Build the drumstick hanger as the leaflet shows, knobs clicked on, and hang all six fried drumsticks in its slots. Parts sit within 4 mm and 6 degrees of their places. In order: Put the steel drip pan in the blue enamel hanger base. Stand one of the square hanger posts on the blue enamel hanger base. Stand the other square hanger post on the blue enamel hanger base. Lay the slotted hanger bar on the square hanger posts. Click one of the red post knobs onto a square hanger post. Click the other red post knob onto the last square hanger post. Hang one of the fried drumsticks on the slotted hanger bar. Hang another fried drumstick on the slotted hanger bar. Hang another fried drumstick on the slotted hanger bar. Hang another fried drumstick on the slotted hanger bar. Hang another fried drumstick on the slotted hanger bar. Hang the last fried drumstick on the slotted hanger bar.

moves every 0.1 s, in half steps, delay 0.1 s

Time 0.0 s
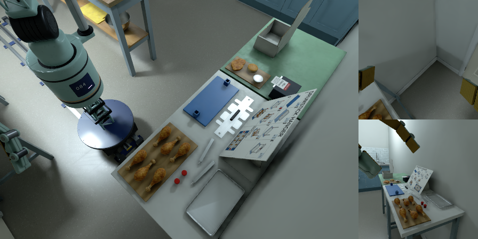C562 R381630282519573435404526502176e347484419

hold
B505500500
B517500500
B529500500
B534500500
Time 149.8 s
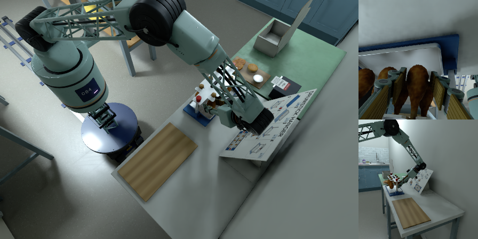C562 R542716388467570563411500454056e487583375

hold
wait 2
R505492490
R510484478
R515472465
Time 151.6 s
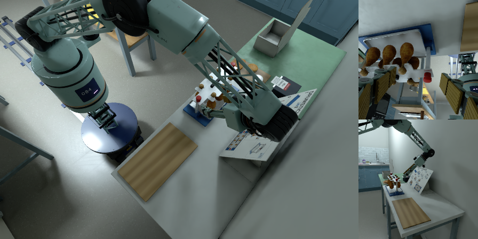C562 R540681368467571563411500454100e476568368

hold
hold
hold
hold
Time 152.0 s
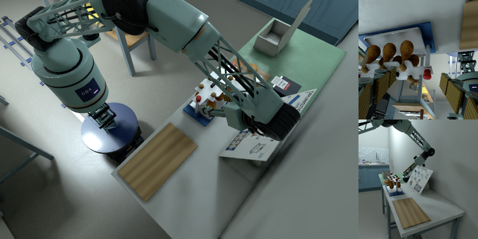C562 R540680368467570563411499454100e476569368

hold
hold
hold
hold
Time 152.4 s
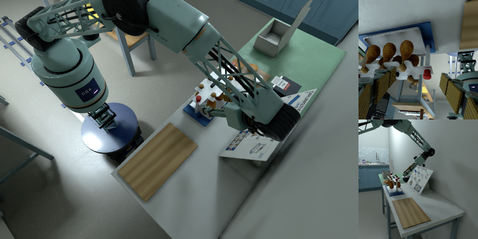C562 R540680368466570563411499454100e476569368

hold
hold
hold
hold
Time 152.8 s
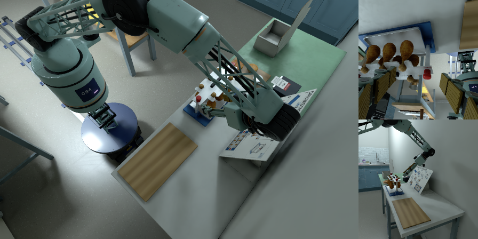C562 R540680368466570563411499454100e476569368

done
